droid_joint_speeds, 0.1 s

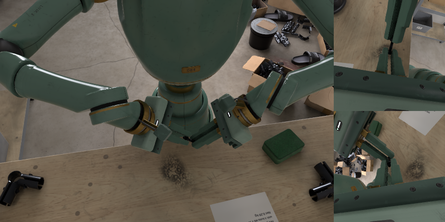R joints 81 50 -79 108 127 -66 16, 453 -88 159, -1 70 -71, 79 -43 -44, 9. L joints 74 28 -76 102 -106 60 -41, 453 -54 135, 1 -75 -66, -100 -1 -1, 8. Torso joints 366. Camera 832 -185 759, -61 10 -79, 16 99 -1

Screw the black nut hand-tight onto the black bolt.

[0.41, 0.06, -0.51, 0.05, 0.09, 0.34, 2.07, 1.00, 0.01, 0.00, 0.00, 0.00, 0.00, 0.01, 0.01, 1.00, -0.004]
